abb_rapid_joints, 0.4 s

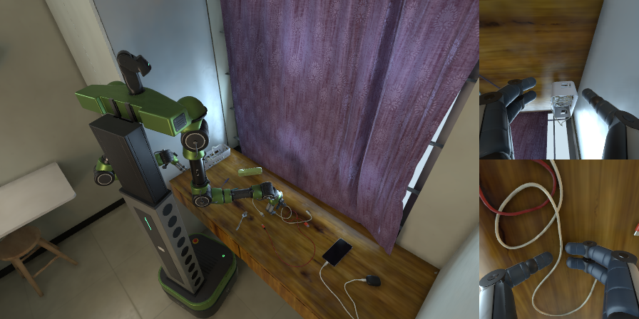R joints 50 -12 100 23 -56 140, 331 -473 14, -3 1 -100, -95 31 3, 17, tips 0 -17 128, 12 17 130, -12 17 130. L joints -31 -44 134 -51 -77 -66, 303 211 141, 46 -8 -89, 37 92 11, 70, tips 0 44 144, 12 -43 145, -12 -43 145. Torso joints 684. Base. Camera -585 -914 1279, 63 45 -64, 52 -85 -9
T_ROB_R: MoveAbsJ [50.5,-11.9,99.6,23.2,-56.4,140.3], vmax, fine, tool0;
T_ROB_R: g_MoveTo 16.9;
T_ROB_R: Set_thumb [0.0,-17.2,128.4];
T_ROB_R: Set_index [11.5,16.8,130.3];
T_ROB_R: Set_middle [-11.5,16.9,130.2];
T_ROB_L: MoveAbsJ [-30.9,-43.7,133.8,-51.1,-76.7,-65.8], vmax, fine, tool0;
T_ROB_L: g_MoveTo 69.6;
T_ROB_L: Set_thumb [0.0,44.2,143.8];
T_ROB_L: Set_index [11.5,-42.6,145.3];
T_ROB_L: Set_middle [-11.5,-42.5,145.4];
Set_torso [684.1];
Set_base [0.0,0.0,0.0];

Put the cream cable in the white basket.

T_ROB_R: MoveAbsJ [50.0,-11.6,96.9,22.0,-53.4,142.3], vmax, fine, tool0;
T_ROB_R: g_MoveTo 19.4;
T_ROB_R: Set_thumb [0.0,-19.1,129.7];
T_ROB_R: Set_index [11.5,17.5,130.4];
T_ROB_R: Set_middle [-11.5,17.6,130.4];
T_ROB_L: MoveAbsJ [-30.9,-43.6,133.7,-51.1,-76.8,-65.8], vmax, fine, tool0;
T_ROB_L: g_MoveTo 69.9;
T_ROB_L: Set_thumb [0.0,43.5,143.4];
T_ROB_L: Set_index [11.5,-42.5,145.3];
T_ROB_L: Set_middle [-11.5,-41.8,145.4];
Set_base [-0.1,0.1,0.0];
